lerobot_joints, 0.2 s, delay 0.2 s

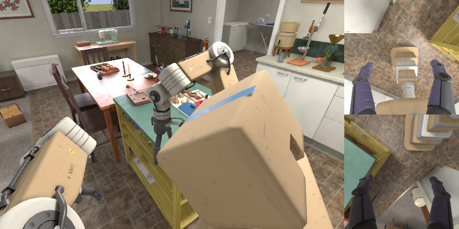R joints -25 140 58 126 -74 44 79, 293 -286 274, 0 0 -100, 0 100 0, 126, tips 0 -74 146, 0 74 147. L joints 135 -12 -120 68 -70 54 -102, 407 41 264, 0 0 -100, 0 -100 0, 126, tips 0 75 146, 0 -74 147. Torso joints 482. Base. Camera 79 216 768, 28 -80 -53, -95 -32 -2
{"right_j1.pos": -25.2, "right_j2.pos": 139.8, "right_j3.pos": 57.8, "right_j4.pos": 126.0, "right_j5.pos": -73.7, "right_j6.pos": 44.2, "right_j7.pos": 78.6, "right_grip.pos": 100, "right_thumb_x.pos": 0.0, "right_thumb_y.pos": -74.4, "right_thumb_z.pos": 146.1, "right_index_x.pos": 0.0, "right_index_y.pos": 73.6, "right_index_z.pos": 146.7, "left_j1.pos": 135.3, "left_j2.pos": -11.9, "left_j3.pos": -120.4, "left_j4.pos": 67.9, "left_j5.pos": -70.2, "left_j6.pos": 54.1, "left_j7.pos": -102.4, "left_grip.pos": 100, "left_thumb_x.pos": 0.0, "left_thumb_y.pos": 74.6, "left_thumb_z.pos": 146.0, "left_index_x.pos": 0.0, "left_index_y.pos": -74.0, "left_index_z.pos": 146.6, "t1.pos": 482.2, "forward.pos": 0.0, "left.pos": 0.0, "turn_left.pos": 0.0}

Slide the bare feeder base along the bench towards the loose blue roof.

{"right_j1.pos": -25.7, "right_j2.pos": 140.3, "right_j3.pos": 57.6, "right_j4.pos": 125.2, "right_j5.pos": -73.7, "right_j6.pos": 44.1, "right_j7.pos": 78.2, "right_grip.pos": 100, "right_thumb_x.pos": 0.0, "right_thumb_y.pos": -74.4, "right_thumb_z.pos": 146.1, "right_index_x.pos": 0.0, "right_index_y.pos": 73.6, "right_index_z.pos": 146.8, "left_j1.pos": 135.0, "left_j2.pos": -12.2, "left_j3.pos": -121.1, "left_j4.pos": 67.2, "left_j5.pos": -70.0, "left_j6.pos": 54.5, "left_j7.pos": -103.0, "left_grip.pos": 100, "left_thumb_x.pos": 0.0, "left_thumb_y.pos": 74.6, "left_thumb_z.pos": 146.0, "left_index_x.pos": 0.0, "left_index_y.pos": -74.0, "left_index_z.pos": 146.6, "t1.pos": 482.2, "forward.pos": 30.3, "left.pos": 4.7, "turn_left.pos": -1.5}
